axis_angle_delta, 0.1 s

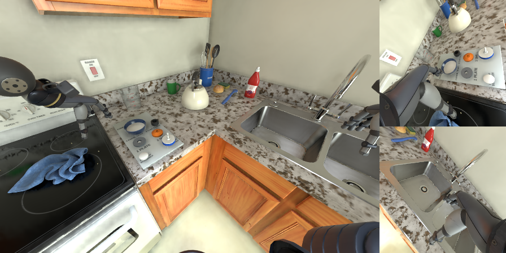R 251 -562 192, 0 0 -100, 71 -71 0, 96, tips 15 -12 123, 21 106 124, 4 106 125, -13 107 122, -28 104 102. L 561 188 172, 0 0 -100, -91 42 0, 96, tips 15 12 123, 23 -106 124, 6 -106 125, -10 -40 66, -21 -39 59. Base. Head -16 39. Camera 132 -24 447, 75 -22 -63, -28 -96 0

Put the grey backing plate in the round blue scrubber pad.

right position: 0.0 0.0 0.0
left position: 0.0 0.0 0.0; rotation: -0.30 -0.95 0.11 0.1; thumb: 0.0 0.0 0.0; index: 0.0 0.0 0.0; middle: 0.0 0.0 0.0; ring: 0.0 0.0 0.0; little: 0.0 0.0 0.0
base: 1.2 0.0 -4.8
